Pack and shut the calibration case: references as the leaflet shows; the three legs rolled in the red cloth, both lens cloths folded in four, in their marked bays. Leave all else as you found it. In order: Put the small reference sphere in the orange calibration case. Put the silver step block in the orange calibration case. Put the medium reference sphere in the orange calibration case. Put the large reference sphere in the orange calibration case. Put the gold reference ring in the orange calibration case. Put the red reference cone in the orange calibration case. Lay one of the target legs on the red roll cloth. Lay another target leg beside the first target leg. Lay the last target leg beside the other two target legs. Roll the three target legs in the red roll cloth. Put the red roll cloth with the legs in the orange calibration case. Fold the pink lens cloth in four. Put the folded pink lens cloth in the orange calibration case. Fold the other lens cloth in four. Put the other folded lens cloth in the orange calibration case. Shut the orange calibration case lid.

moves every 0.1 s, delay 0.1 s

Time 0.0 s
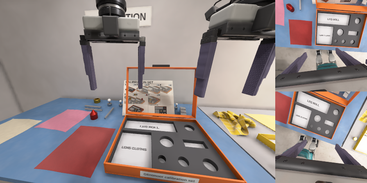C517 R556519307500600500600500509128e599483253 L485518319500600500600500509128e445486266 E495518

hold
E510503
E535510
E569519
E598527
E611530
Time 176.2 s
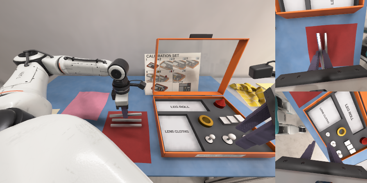C539 R581573284500600500564500577052e614527219 L485604325500600500505500400017e409535330 E540540

L501504494
L500506498499501500500
L500510500
L500513500500500500500
L500514500
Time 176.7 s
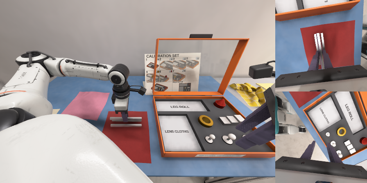C539 R581573284500600500564500577052e614527219 L485608323500600500500500400017e410536331 E540540

L500514500
L500511501
L500507500
L500503500
hold
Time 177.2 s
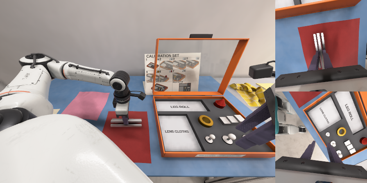C539 R581573284500600500564500577052e614527219 L485614323500600500500500400017e411538331 E540540

L500500500
hold
L500500500500500500510
L500500500500500500508
hold
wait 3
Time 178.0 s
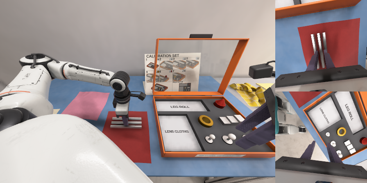C539 R581573284500600500564500577052e614527219 L485615323500600500500500400025e411538331 E540540

hold
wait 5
L500494500
L500488500500500500503
L499481500
L497477502500500500505
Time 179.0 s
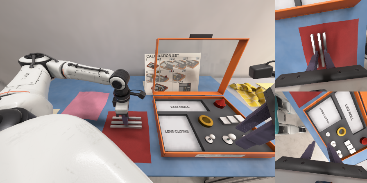C539 R581573284500600500564500577052e614527219 L485612323500600500500500400025e410537331 E540540

L489476506
L482477510
L478480513
L476483514500500501503
L477485513
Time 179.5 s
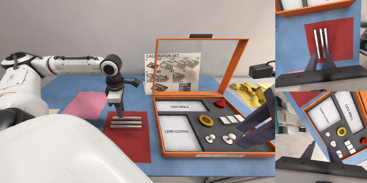C539 R581573284500600500564500577052e614527219 L478599327501600500500500400030e402536325 E540540

L480486511
L485489509
L489493506
L494497503
L498499501
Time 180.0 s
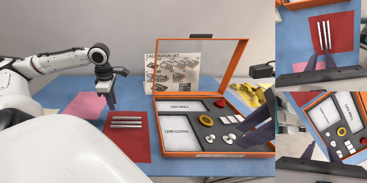C539 R581573284500600500564500577052e614527219 L468593332500600500500500400033e395537318 E540540

hold
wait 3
L501500501
L502500501 B500500502
R499500501 L502500501 B499500503
R499500502 L502500501 B499500504
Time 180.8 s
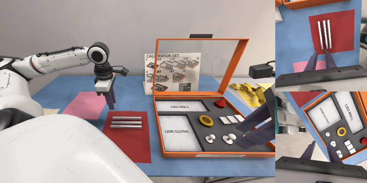C539 R581573284500600500564500577052e614527219 L468592333500600500500500400033e395537319 E540540

R499500502 L503500501 B499500506
R499500502500499500500 L504500502500501500500 B499500507
R498500502 L505500502 B498500508
R498500502 L506500502500501500500 B498500509
R499500502500499500500 L507500502500502500500 B498500511
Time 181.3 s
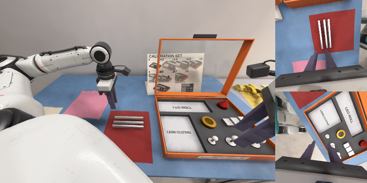C539 R580573285500600500564500577052e613527220 L470592333500600500499500400033e397537320 E540540

R499500502 L509500503500502500500 B498500512
L510500503500502500500 B498500513
R499500501 L511500503500502500500 B498500514
R499500502 L512500504500503499500e510494506 B497500515
R499500502500499500500 L513500504500503499500 B497500516
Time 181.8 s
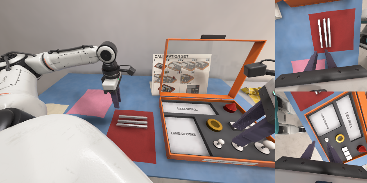C539 R580573286500600500563500578052e613527221 L475592335499600500495500400033e402536325 E540540

R498500501 L514500503501503500500 B497500517
L515500504500503500500 B497500518
R499500501 L516500504500503500500 B496500518
R499500501 L516500503500503500500 B496500519
R499500501 L517500503500503500500 B496500520
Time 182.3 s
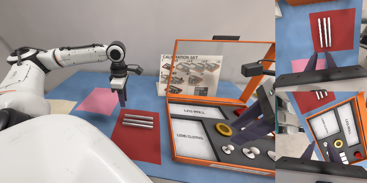C539 R579573286500600500562500578052e613527222 L483593337500600500489500401033e409533330 E540540

R499500502500499500500 L519500504500504499500 B496500521
L519500504500504499500 B496500522
R499500501 L519500503500504500500 B496500522
L520500502500504500500 B496500523
L522500502501504500500 B496500523
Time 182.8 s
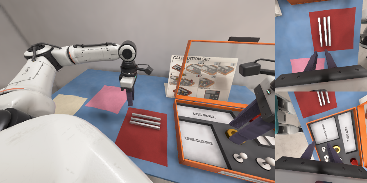C539 R579573287500600500561500579052e612527223 L493593339500600500482500402033e419531335 E540540

L522500503501505500500 B496500524
R499500500 L522499502500505499500 B496499524
R499500501 L522500501500504499500 B495499524
L523500501500504500500 B495500524
L523500501500505500500e524495505 B495500524
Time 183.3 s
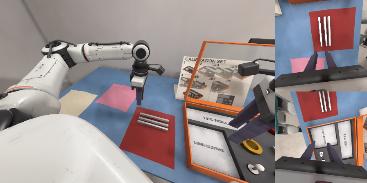C539 R578573287500600500561500579052e612527223 L505593340500600500474500403033e430530339 E540540

R499500501 L522500501500505500500e522495504 B496500524
L523500500500505499500e521496503 B496500525
L523500499500505499500 B496500525
L523500499501504500500 B495500524
L523500498501505500500 B495500523
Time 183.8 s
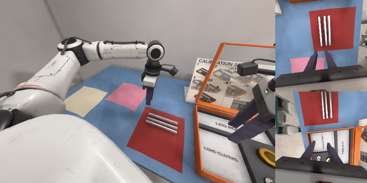C539 R578574287500600500561500579052e612527224 L518593340500600500465500406033e443528341 E540540

R501500499 L523500498500505499500 B496500523
L523500498500504499500 B496500524
L522500498500504500500 B496500523
L521500497500505500500 B496500522
R501500499 L522500496500505500500 B496500522
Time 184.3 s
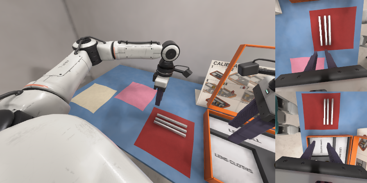C539 R578573287500600500561500579052e612527223 L531593339500600500457500410033e456527342 E540540

R501500499 L522500496500504499500 B496500522
L520500496500504499500 B496500521
R500500499 L519500496501504500500 B496500520
R501500499 L519500495501504500500 B496500519
R502500498 L519500495500504500500e518497495 B497500518
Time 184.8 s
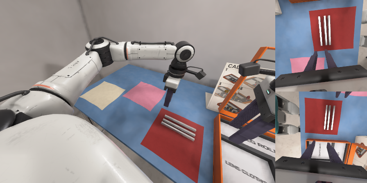C539 R579573287500600500561500579052e612527223 L542593337500600500449500414033e467528340 E540540

R501500498500501500500 L518500495500504499500 B497500517
R501500499 L517500495500503499500 B497500516
R501500499 L516500495500503500500 B497500515
R501500499 L515500495500503500500 B497500514
R501500499 L514500495500503500500 B497500514
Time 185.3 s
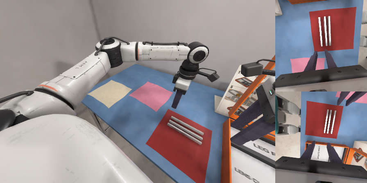C539 R579573286500600500562500578052e613527222 L552592334500600500443500418033e477527338 E540540

R501500499 L512500496500503500500 B498500513
R501500498500501500500 L511500496500503499500 B498500511
R502500498 L511500496500503499500 B498500509
L511499495501502500500 B498500509
R501500498 L509499496501502500500 B499500508
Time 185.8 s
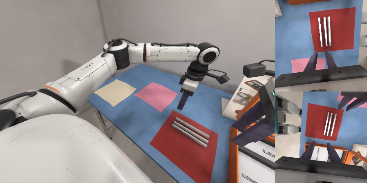C539 R580573285500600500563500578052e613527221 L559593331500600500439500421033e484528335 E540540

R501500498500501500500 L508500497500502500500 B499500506
R502500498 L507501497 B499500505
L506500497500501500500 B499500504
R501500498 L504500498
R501500498500501500500 L503500498500501500500
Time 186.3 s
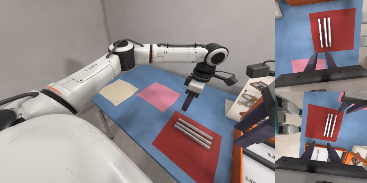C539 R581573284500600500564500577052e614527220 L563592330500600500436500423033e488528333 E540540

R502500498 L503500498
hold
hold
hold
E496501
E477504
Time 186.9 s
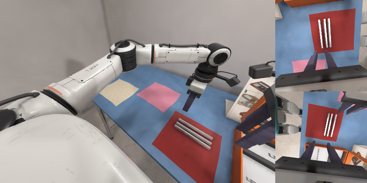C539 R581573284500600500564500577052e614527219 L564592329500600500436500423033e489528332 E540540

E446511
E414517
E391522
E386523
E398520
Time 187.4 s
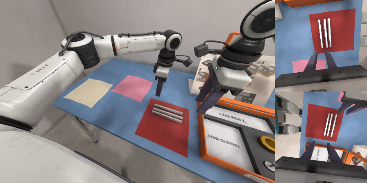C544 R556572310500600500531500595052e610526263 L523591346500600500469500405033e452526321 E518544

E427514
hold
hold
hold
hold
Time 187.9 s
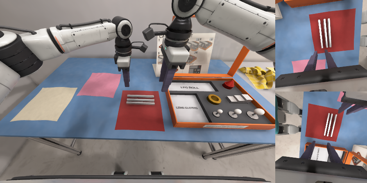C547 R528571324500600500500500600052e595525296 L486590348500600500500500400033e427525303 E500548

hold
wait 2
R500504504500500500497 L499502501
R501509508500500500495e500499500 L498505502
R501514512e500501500 L497508504
R501517516 L496510505
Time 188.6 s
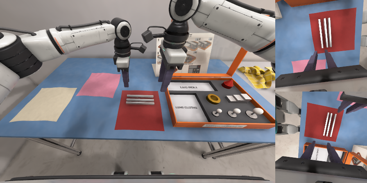C547 R528574327500600500500500600052e594525296 L485591349500600500500500400033e426526302 E500548

R501521519500500500497 L495512505500501500500
R501523522500501500494 L494513506
R502524522 L494514506
R502524522501500500497 L495514506
R501524522 L495513506
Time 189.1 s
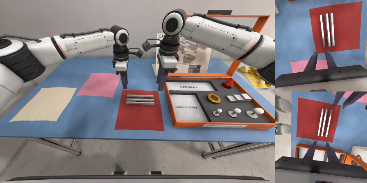C547 R529585338500600499501501600038e592530298 L482598352500600500499500400033e426529303 E500548

R501524522501501500497 L495513505
R502524521 L495514505500501500500
R501524521 L496514504
R501526519 L498515502
R501527516e494509501 L499515502
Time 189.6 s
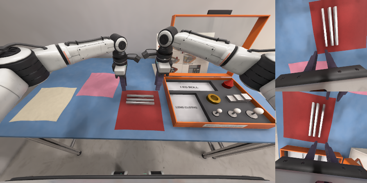C547 R530599350500600499501501600035e586536300 L480606354500600500498500400033e426534303 E500548

R501527510 L500514501
R500524504501500501497 L500513500
R500520501 L500510500
R500514501 L500507500
R500508500 L500505500
